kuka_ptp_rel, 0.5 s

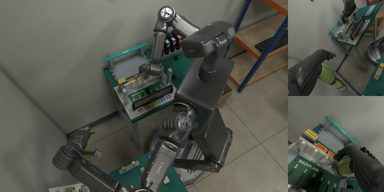R joints 102 18 -122 126 -119 93 -35, 384 -104 100, -1 -5 -100, 83 -55 2, 7, tips 15 38 124, 23 60 126, 6 60 125, -11 43 56, -22 42 51. L joints 134 97 -114 98 -61 89 127, 346 447 271, -1 -1 -100, -49 87 -1, 96, tips 15 12 123, 21 -106 124, 4 -106 125, -13 -107 122, -28 -104 102. Torso joints 463. Base. Camera -20 566 1136, 28 -45 -85, -87 -49 -2

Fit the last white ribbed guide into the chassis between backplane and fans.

R: PTP_REL {A1 -1.75, A2 -0.59, A3 -1.01, A4 -1.03, A5 -2.10, A6 -0.75, A7 0.97}
R: GRIP(0.0)
